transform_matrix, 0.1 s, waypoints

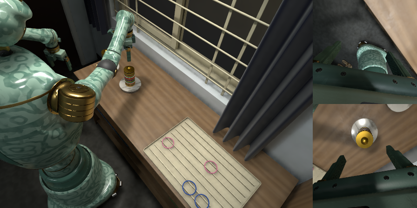R 610 -92 273, 0 1 -100, 80 60 1, 100. L 423 280 165, 1 0 -100, 17 -98 0, 110. Base. Camera -182 -610 980, 58 23 -78, 42 -90 5
right matrix: -0.596 0.803 0.005 0.610 0.803 0.596 0.008 -0.092 0.004 0.009 -1.000 0.273; gripper: 0.100
left matrix: 0.985 0.173 0.008 0.423 0.173 -0.985 0.002 0.280 0.008 -0.001 -1.000 0.165; gripper: 0.110
base: 0.000 0.000 0.000

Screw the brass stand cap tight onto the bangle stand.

right matrix: -0.617 0.787 -0.001 0.609 0.787 0.617 0.006 -0.092 0.006 0.003 -1.000 0.283
left matrix: 0.985 0.173 0.009 0.423 0.173 -0.985 0.002 0.279 0.009 0.000 -1.000 0.165
base: -0.001 -0.001 0.000
